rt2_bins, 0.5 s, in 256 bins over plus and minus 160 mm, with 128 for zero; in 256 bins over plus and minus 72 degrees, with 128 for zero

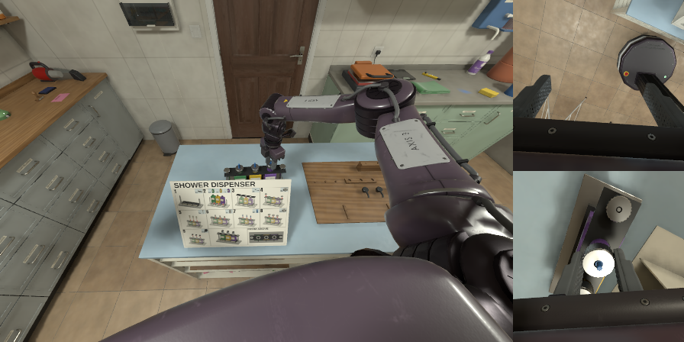R 582 -231 165, 0 0 -100, -97 -25 0, 35. L 325 485 457, 0 0 -100, 0 -100 0, 110. Base. Head -17 52. Camera 126 -21 751, 59 -19 -79, -30 -95 0

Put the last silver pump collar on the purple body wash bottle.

0 129 128 130 128 128 128 255 129 128 128 128 128 128 0 128 128 128 128 128
